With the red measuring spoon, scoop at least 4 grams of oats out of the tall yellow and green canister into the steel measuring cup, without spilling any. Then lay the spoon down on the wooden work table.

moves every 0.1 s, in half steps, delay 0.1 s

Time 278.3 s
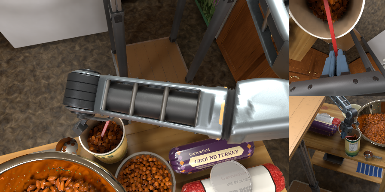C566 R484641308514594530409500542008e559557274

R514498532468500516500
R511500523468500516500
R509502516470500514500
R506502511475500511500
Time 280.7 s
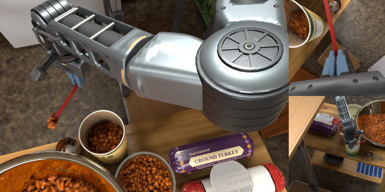C566 R454641319497600492409501542008e526553278

R493586484
R501586484
R503584486498500500500e495552503
R503586484e490548506
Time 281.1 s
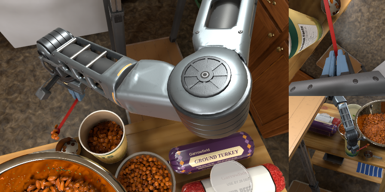C566 R451661315498600491409502542008e523566278

R503586484498500500500
R505582485
R503574484498500498500
R503566488497500493500
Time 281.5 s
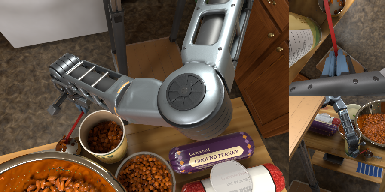C566 R452680312499599490409503542008e521577280

R504554491494500489500
R508530493488500481500
R509510498484500472500
R508500500484500468500
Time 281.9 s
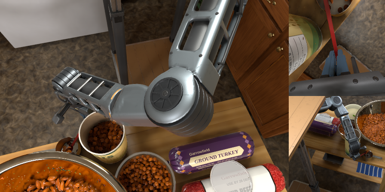C566 R453693309509599486410514541008e514584284

R508500500485500466500
R506500499483500466500
R504498499483500466500
R504498499484500468500
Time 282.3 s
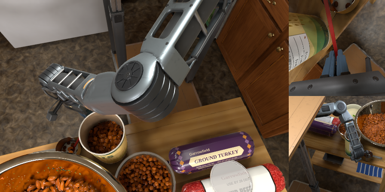C566 R455693308534591474417541538008e499586292

R502498500486500470500
R502496502485500472500
R500496502487500475500
R500496500487500477500
